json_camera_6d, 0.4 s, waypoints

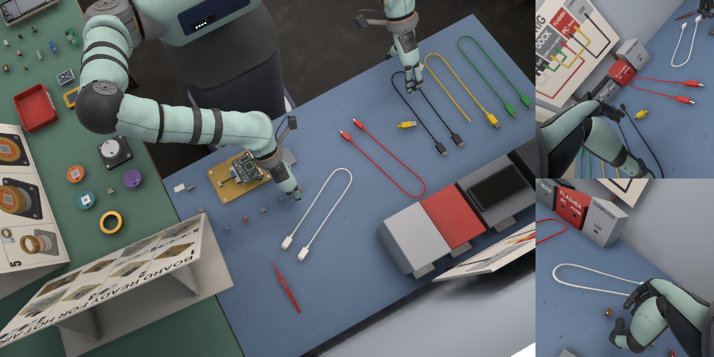R 59 14 994, 22 17 96, 37 90 -25, 9, tips 14 24 90, 15 54 91, 5 36 62. L 309 -248 981, 9 28 96, -46 -84 29, 81, tips 13 10 103, 18 -89 104, 3 -90 105. Base. Camera 1000, -10 -28 -95
{"right": {"position": [0.059, 0.014, 0.994], "rotation": [0.903, -0.408, -0.137, 0.368, 0.896, -0.248], "gripper": 0.009, "thumb": [0.014, 0.024, 0.090], "index": [0.015, 0.054, 0.091], "middle": [0.005, 0.036, 0.062]}, "left": {"position": [0.309, -0.248, 0.981], "rotation": [-0.880, 0.472, -0.050, -0.465, -0.837, 0.290], "gripper": 0.081, "thumb": [0.013, 0.010, 0.103], "index": [0.018, -0.089, 0.104], "middle": [0.003, -0.090, 0.105]}, "base": [0.000, 0.000, 0.000]}

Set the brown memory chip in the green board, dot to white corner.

{"right": {"position": [0.068, 0.021, 1.004], "rotation": [0.851, -0.513, -0.113, 0.475, 0.844, -0.251], "gripper": 0.009, "thumb": [0.014, 0.024, 0.090], "index": [0.014, 0.054, 0.091], "middle": [0.005, 0.036, 0.062]}, "left": {"position": [0.309, -0.249, 0.981], "rotation": [-0.880, 0.472, -0.050, -0.465, -0.837, 0.289], "gripper": 0.081, "thumb": [0.013, 0.010, 0.103], "index": [0.018, -0.089, 0.104], "middle": [0.003, -0.090, 0.105]}, "base": [0.000, 0.000, 0.000]}
